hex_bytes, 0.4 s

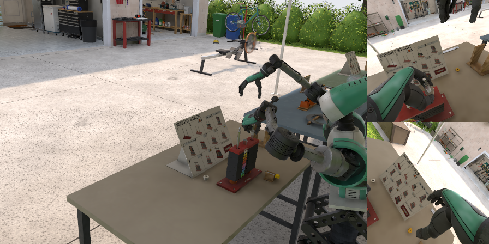R 397 525 1776, 0 100 1, -97 -1 25, 81, tips 15 -1 124, 21 94 125, 4 95 125, -13 95 122, -28 95 107. L 389 654 1577, 26 91 31, 77 0 -64, 20, tips 14 -29 124, 24 -64 126, 6 -65 125, -10 -43 56, -22 -42 51. Base. Camera 907, 2 37 93, 100 -5 0

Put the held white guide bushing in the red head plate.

80080080080080080029E80080080080080080080080080080080080080080080079A8058EF7E980F7F7F16800800800800800800800800800800800800800800800800800800
